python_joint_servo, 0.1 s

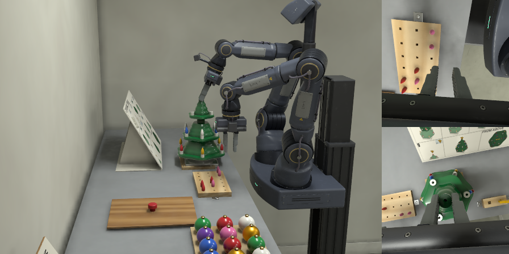R joints -108 41 -102 96 15 71 11, 391 -81 1137, 40 -4 -92, -11 -99 0, 21. L joints -9 1 16 120 -20 69 -56, 306 154 985, 0 0 -100, -100 -1 0, 24. Torso joints 452. Base. Camera 605 1850 1524, -8 -96 -26, -100 9 0
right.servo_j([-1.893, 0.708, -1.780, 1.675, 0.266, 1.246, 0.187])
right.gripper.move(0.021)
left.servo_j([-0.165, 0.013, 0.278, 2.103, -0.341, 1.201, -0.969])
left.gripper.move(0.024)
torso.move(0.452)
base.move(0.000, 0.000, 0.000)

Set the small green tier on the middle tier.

right.servo_j([-1.897, 0.713, -1.782, 1.685, 0.267, 1.237, 0.190])
right.gripper.move(0.000)
